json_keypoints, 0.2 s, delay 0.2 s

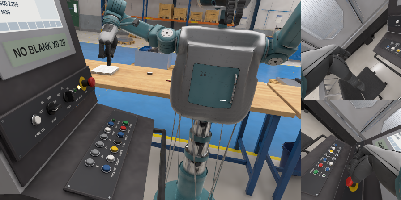R 345 -409 251, 0 0 -100, 100 0 0, 0, tips 21 44 81, 17 47 124, 6 44 75. L 409 -23 431, 0 0 -100, -100 0 0, 96, tips 15 12 123, 21 -106 124, 4 -106 125. Camera 1042 -100 422, -91 -18 -38, -23 97 8
{"right": {"points": [345.0, -409.2, 371.0, 335.4, -409.0, 250.9, 355.4, -409.0, 251.0], "thumb": [20.9, 43.9, 80.6], "index": [17.3, 46.9, 124.2], "middle": [6.3, 43.8, 74.8]}, "left": {"points": [408.9, -22.4, 551.3, 350.9, -22.5, 431.3, 466.9, -22.5, 431.3], "thumb": [15.2, 12.0, 123.1], "index": [21.2, -105.6, 124.2], "middle": [4.1, -106.2, 125.3]}}

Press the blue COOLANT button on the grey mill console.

{"right": {"points": [390.9, -375.2, 350.1, 390.4, -379.3, 229.8, 410.3, -381.1, 231.4], "thumb": [20.9, 44.4, 80.1], "index": [16.8, 48.7, 124.7], "middle": [6.4, 43.8, 74.7]}, "left": {"points": [409.2, -22.6, 551.1, 351.1, -22.5, 431.1, 467.1, -22.6, 431.1]}}
